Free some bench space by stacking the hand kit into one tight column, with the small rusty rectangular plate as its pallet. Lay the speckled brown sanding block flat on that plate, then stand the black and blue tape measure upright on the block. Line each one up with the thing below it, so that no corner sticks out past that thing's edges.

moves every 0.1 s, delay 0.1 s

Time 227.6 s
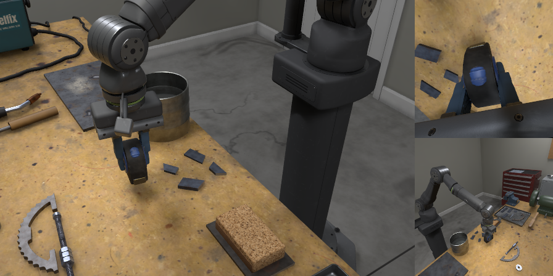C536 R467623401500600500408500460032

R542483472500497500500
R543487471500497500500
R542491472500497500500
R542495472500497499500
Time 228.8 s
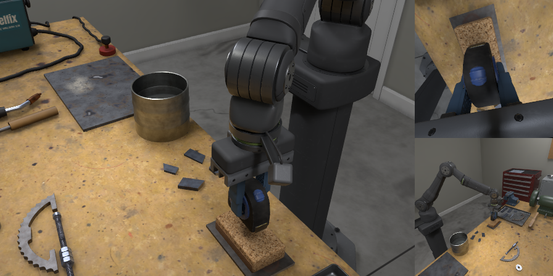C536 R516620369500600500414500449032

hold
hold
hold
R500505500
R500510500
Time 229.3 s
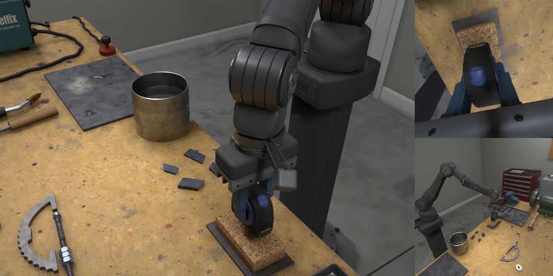C536 R517621369500600500414500448032

R500511501
R500508501
R499506500
R499505499
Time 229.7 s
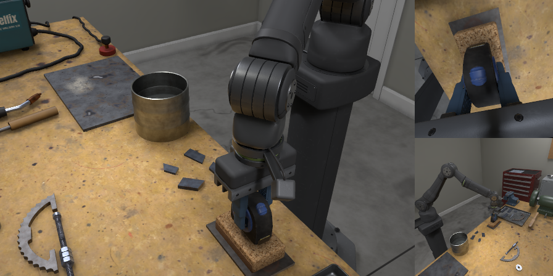C536 R517626369500600500414500448032

R500502500
hold
hold
R500501500501500500534
hold
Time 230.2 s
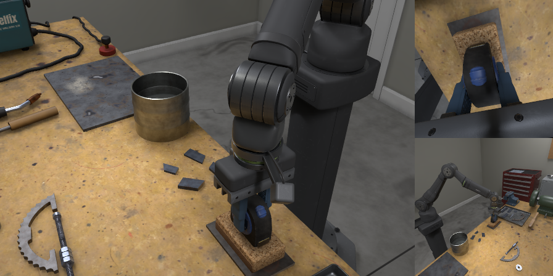C536 R517626369500600500414500448032

hold
hold
hold
hold
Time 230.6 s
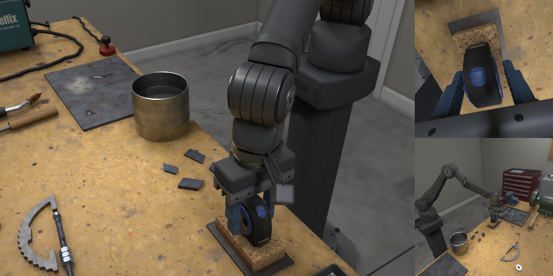C536 R517627369500600500414500448065

R500493500
R500481500
R500468500
R500459500
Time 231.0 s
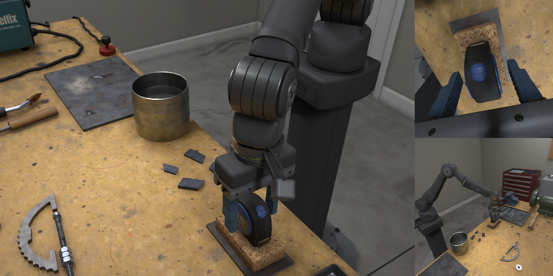C536 R517623369500600500414500448066

R500454500
R500455500
R500460500
R500467500
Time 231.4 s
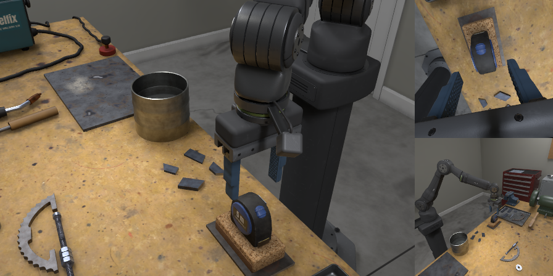C536 R517605369500600500414500448066

R500479500
R500491500
hold
hold
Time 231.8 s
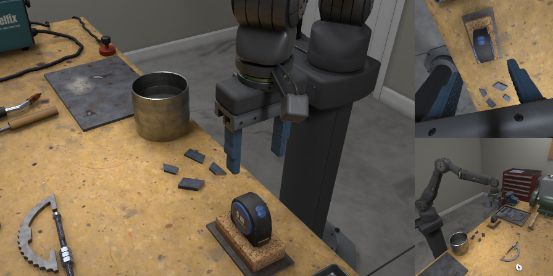C536 R517595369500600500414500448066

hold
hold
hold
hold
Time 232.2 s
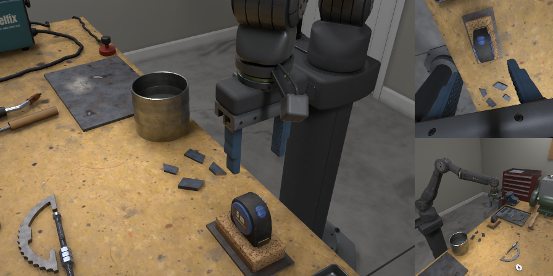C536 R517595369500600500414500448066

hold
hold
hold
hold
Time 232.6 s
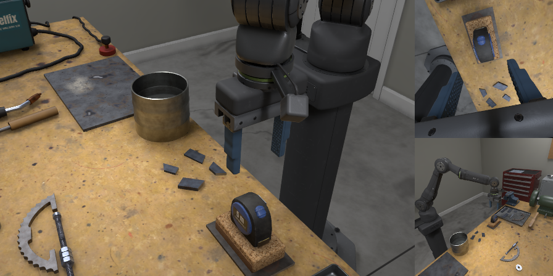C536 R517595369500600500414500448066

done
